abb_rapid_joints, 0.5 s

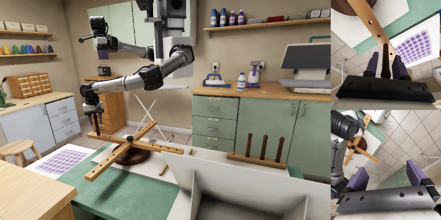R joints 103 -1 -77 72 -81 106 -104, 508 99 497, 0 0 -100, 0 -100 0, 94. L joints 74 35 -87 76 79 -81 -50, 615 238 173, 0 0 -100, 100 -2 0, 36. Torso joints 668. Base. Camera 657 1183 520, -41 -85 -33, -89 45 -4
T_ROB_R: MoveAbsJ [103.0,-1.2,-77.1,72.1,-81.1,105.8,-104.0], vmax, fine, tool0;
T_ROB_R: g_MoveTo 94.0;
T_ROB_L: MoveAbsJ [74.4,35.3,-86.8,75.6,79.1,-81.2,-50.3], vmax, fine, tool0;
T_ROB_L: g_MoveTo 36.3;
Set_torso [668.4];
Set_base [0.0,0.0,0.0];

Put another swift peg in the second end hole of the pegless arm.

T_ROB_L: MoveAbsJ [76.5,36.1,-85.7,77.5,80.2,-84.0,-49.7], vmax, fine, tool0;
T_ROB_L: g_MoveTo 36.4;
Set_base [-0.1,0.0,0.0];
